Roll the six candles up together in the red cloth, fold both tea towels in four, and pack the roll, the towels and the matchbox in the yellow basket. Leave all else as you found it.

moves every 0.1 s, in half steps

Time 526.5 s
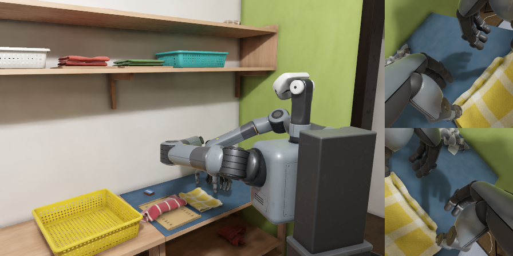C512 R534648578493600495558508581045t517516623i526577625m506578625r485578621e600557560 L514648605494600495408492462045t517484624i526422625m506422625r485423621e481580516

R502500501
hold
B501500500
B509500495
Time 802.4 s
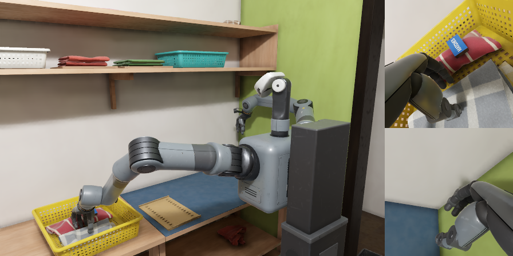C512 R577598692500600500484500599045t517516624i526578624m506578625r485578621e643550603 L390656508494600507569509429042t517482623i526424624m506424624r485424621e469560443

L501514498
L500510500
hold
L500502500
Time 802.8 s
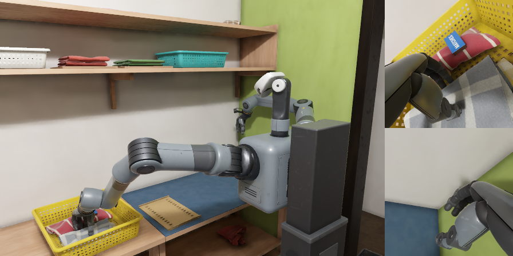C512 R577598692500600500484500599045t517516624i526578624m506578625r485578621e643550603 L391658507494600507570509429041t517482623i526424624m506424624r485424621e469561443

hold
hold
hold
Lt500496500i500504500m500505500r500505500
L503500499498500499500
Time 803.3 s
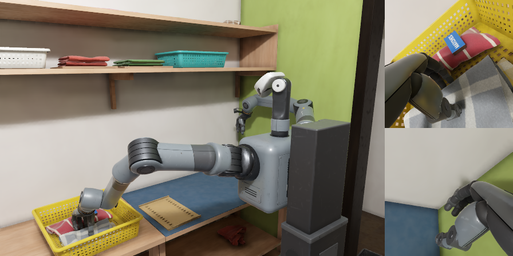C512 R577598692500600500484500599045t517516624i526578624m506578625r485578621e643550603 L391658507494600507570509429040t517482623i526425624m506425624r485425621e469561443

L503500499496500498500t500496500i500504500m500505500r500505500
L501502498t500496500i500504500m500505500r500505500
L502502496i500504500m500505500r500505500
L505500496t500496500i500504500m500505500r500505500
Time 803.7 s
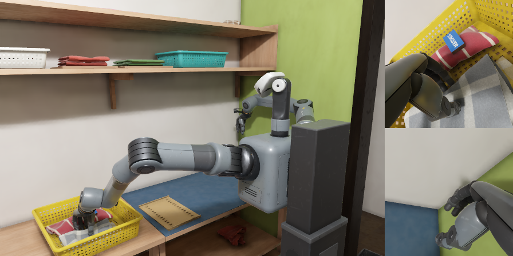C512 R577598692500600500484500599045t517516624i526578624m506578625r485578621e643550603 L391658507495600505570507429031t517478623i526429624m506431625r485431621e469561443

L506500494t500496500i500504500m500505500r500505500
L506502494498500499500t500496500i500504500m500505500r500505500
L506502494t500496500i500504500m500505500r500505500
L506502494t500496500i500504500m500505500r500505500
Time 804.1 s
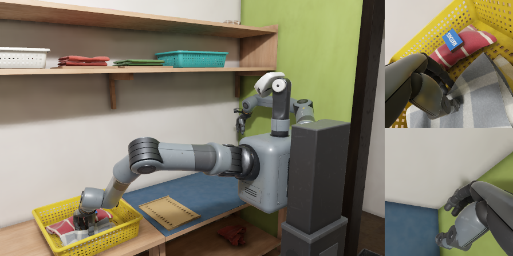C512 R577598692500600500484500599045t517516624i526578624m506578625r485578621e643550603 L392658506496600504570506428020t517473623i525435624m506438625r486438621e469560442

L506502494t500496500i500504500m500505500r500505500
L506502494502500501500t500496500i500504500m500505500r500505500
L507500495t500496500i500505500m500505500r500505500
L507500495t500496500i500505500m500505500r501506500
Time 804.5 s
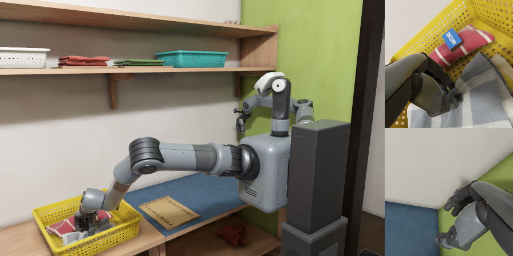C512 R577598692500600500484500599045t517516624i526578624m506578625r485578621e643550603 L394658505495600505570507429010t517469624i525440625m506444625r487443621e470560441

Lt500495500i500505500m500506500r501506500
L501502498t500495500i499505500m500506500r501506499
Lt500494500i499506500m500506499r501506499
Lt500493500i499507500m500506499
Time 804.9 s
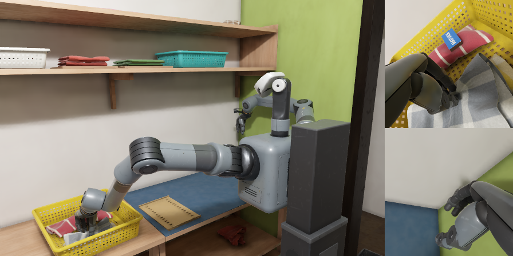C512 R577598692500600500484500599045t517516624i526578624m506578625r485578621e643550603 L394658504495600505570507429003t517466624i524444626m506448626r487450621e471560440

Lt500497499i499508498
Lt500492498i499506498m500504498
Lt501484495i499509497m500506497
Lt502477493i499512496m500507496
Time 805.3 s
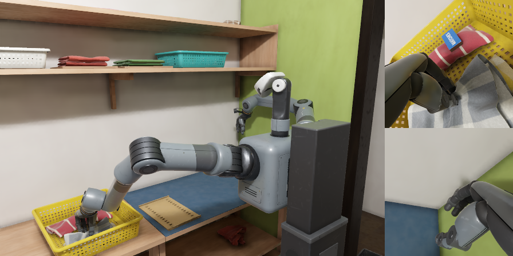C512 R577598692500600500484500599045t517516624i526578624m506578625r485578621e643550603 L394658504495600505570507429001t516466625i524447626m506450626r487452621e471560440

Lt503477492i499513495m500508496
hold
hold
hold
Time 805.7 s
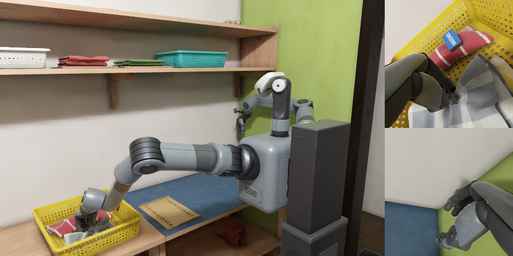C512 R577598692500600500484500599045t517516624i526578624m506578625r485578621e643550603 L394658504495600505570507429000t516464624i524447626m506449626r487452621e471560440

L499502497
L501498498
L501494498
L501488498499500497500
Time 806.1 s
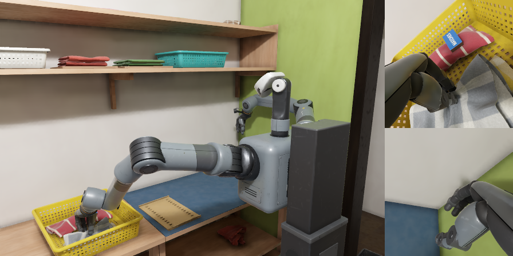C512 R577598692500600500484500599045t517516624i526578624m506578625r485578621e643550603 L394657504495600505570507429000t516464624i524448625m506449626r487453621e471559440

L501486498
L502484501498500499500
L501484498
L501484498498500499500
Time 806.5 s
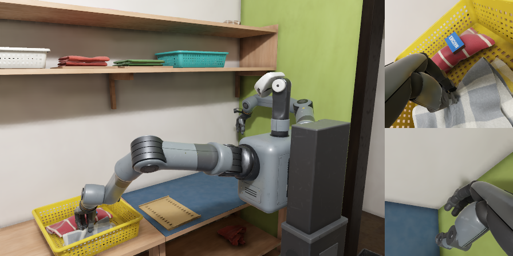C512 R577598692500600500484500599045t517516624i526578624m506578625r485578621e643550603 L394654503496600504570505429000t516463624i524448625m506449626r487453621e472558439

L503486499497500496500
L503486499
L503486499498500499500
L504486497496500498500
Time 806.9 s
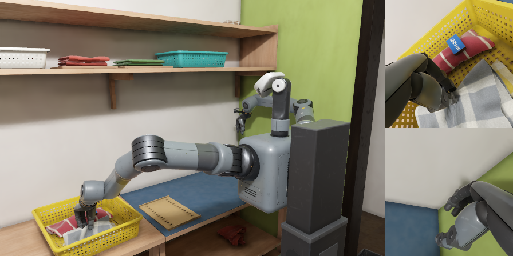C512 R577598692500600500484500599045t517516624i526578624m506578625r485578621e643550603 L395651503498600503570503428000t516463624i524448625m506449626r487453621e473557437

L502484496497500496500
L502486496497500496500
L501490498
L503492499498500499500
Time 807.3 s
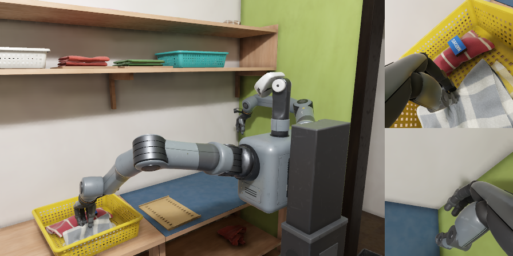C512 R577598692500600500484500599045t517516624i526578624m506578625r485578621e643550603 L396648503500600501570501428000t516463624i524448625m506449626r487453621e474556437

hold
hold
hold
L497500501
L495502504
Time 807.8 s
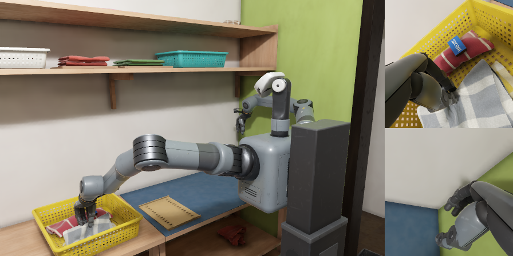C512 R577598692500600500484500599045t517516624i526578624m506578625r485578621e643550603 L396648502500600500570500428000t516463624i524448625m506449626r487453621e474556437

L493504508
L492504510
L490504510
L491506509
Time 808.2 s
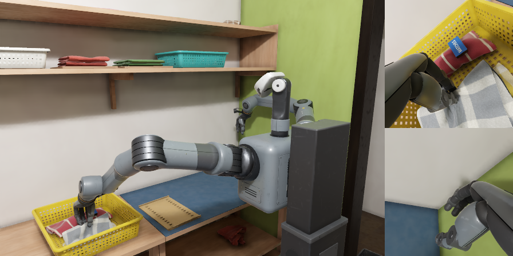C512 R577598692500600500484500599045t517516624i526578624m506578625r485578621e643550603 L394648504500600500570500428000t516463624i524448625m506449626r487453621e472557439

L492508510
L491508509
L492508507
L493508508
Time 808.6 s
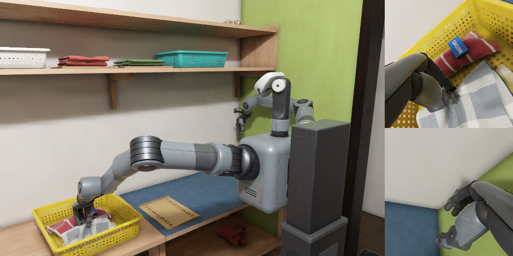C512 R577598692500600500484500599045t517516624i526578624m506578625r485578621e643550603 L392650507500600500570500428000t516463624i524448625m506449626r487453621e470558441

L492508507
L491508509e491502516
L492508510e492496518
L492506510e493502512
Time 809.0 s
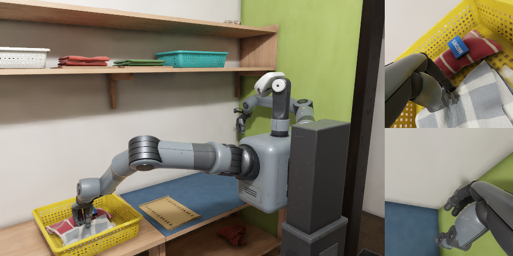C512 R577598692500600500484500599045t517516624i526578624m506578625r485578621e643550603 L390652508500600500570500428000t516463624i524448625m506449626r487453621e469559445

L493510508e493504512
L494512503
L493508508
L495512504
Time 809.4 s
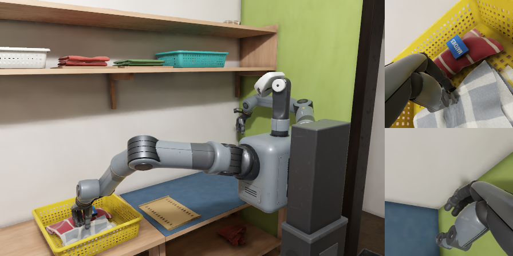C512 R577598692500600500484500599045t517516624i526578624m506578625r485578621e643550603 L389654510500600500570500428000t516463624i524448625m506449626r487453621e467560447

L495510504
L497506505
hold
hold
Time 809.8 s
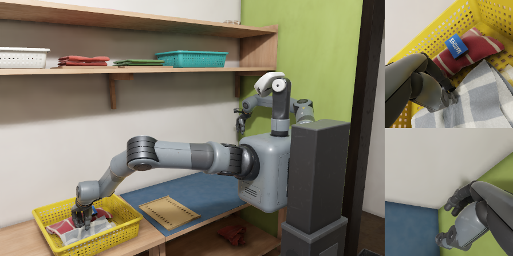C512 R577598692500600500484500599045t517516624i526578624m506578625r485578621e643550603 L388656511500600500570500428000t516463624i524448625m506449626r487453621e466560449

hold
Lt502483494i499509496m500506496r500497501
L497500501t501497498i500496500m500493499r499492501
L497498501t501513500i502483501m500482500r498476501
L499498502t500520500i502481500m500478500r497472501
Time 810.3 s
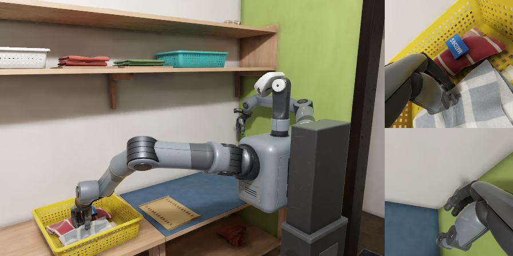C512 R577598692500600500484500599045t517516624i526578624m506578625r485578621e643550603 L388656511500600500570500428014t517468624i525438626m506437626r486437622e466560449

L499498502t500520500i502483499m500486499r498481499
L499498502t500510500i501490499m500490499
L497498501m500495499
L497498501
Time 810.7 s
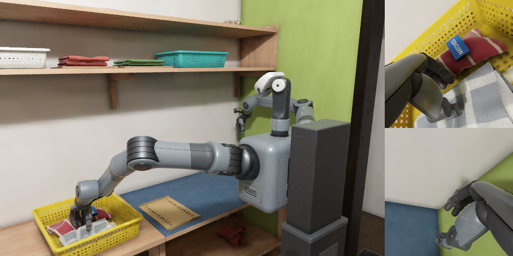C512 R577598692500600500484500599045t517516624i526578624m506578625r485578621e643550603 L388655511500600500570500428041t517483624i526425625m506425625r485424621e466560449

L499498502
hold
L499498502
hold
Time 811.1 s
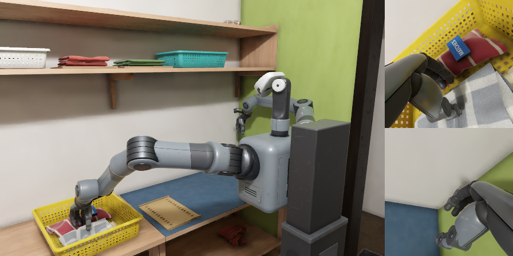C512 R577598692500600500484500599045t517516624i526578624m506578625r485578621e643550603 L387655512500600500570500428042t517483624i526424625m506424625r485424621e466560450

hold
hold
L499496502
L499494502
L501490503
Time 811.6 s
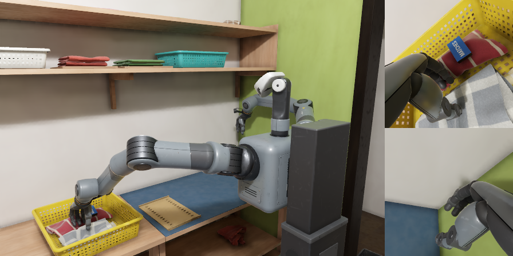C512 R577598692500600500484500599045t517516624i526578624m506578625r485578621e643550603 L387654512500600500570500428042t517483624i526424625m506424625r485424621e466560450

L501486503
L499480502
L500478500
L501476498
